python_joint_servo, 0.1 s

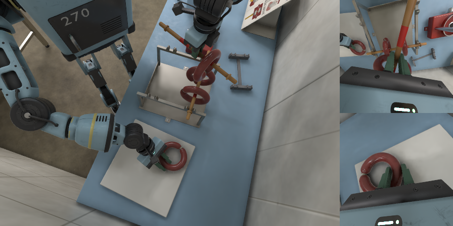R joints 74 15 -90 65 -151 39 58, 643 -41 33, 67 24 -71, 33 -95 -1, 29. L joints 116 50 -90 114 102 -96 -100, 408 224 324, -1 0 -100, -26 97 0, 13. Torso joints 499. Base. Camera 675 -81 851, -25 21 -95, 54 84 4
right.servo_j([1.291, 0.254, -1.577, 1.129, -2.635, 0.687, 1.018])
right.gripper.move(0.029)
left.servo_j([2.017, 0.869, -1.577, 1.987, 1.786, -1.672, -1.751])
left.gripper.move(0.013)
torso.move(0.499)
base.move(0.000, 0.000, 0.000)

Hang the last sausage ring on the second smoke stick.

right.servo_j([1.295, 0.257, -1.575, 1.139, -2.635, 0.699, 1.020])
right.gripper.move(0.020)
left.servo_j([2.019, 0.871, -1.579, 1.988, 1.788, -1.670, -1.560])
left.gripper.move(0.000)
